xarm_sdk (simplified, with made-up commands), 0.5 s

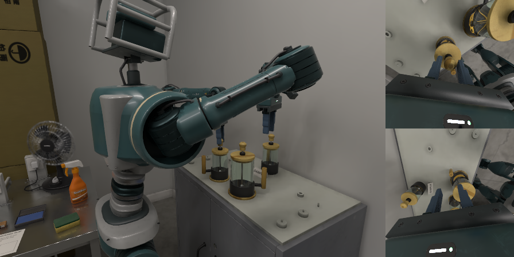R 487 -108 282, 0 0 -100, -93 -36 0, 37. L 423 108 194, -2 -11 -99, -77 -64 9, 36. Base. Camera -146 -695 487, 46 86 -23, 88 -48 -2
right.set_servo_cartesian([486.5, -107.7, 281.8, -179.9, 0.0, -68.7])
right.set_gripper_position(289)
left.set_servo_cartesian([422.7, 107.9, 194.1, 174.8, -4.3, -49.9])
left.set_gripper_position(280)
base.move(0.0, 0.0, 0.0)

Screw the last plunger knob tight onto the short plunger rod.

right.set_servo_cartesian([486.7, -107.5, 281.6, -179.9, 0.0, -68.7])
left.set_servo_cartesian([423.7, 109.6, 193.8, 173.0, 0.6, -3.8])
base.move(-0.1, 0.0, 0.0)
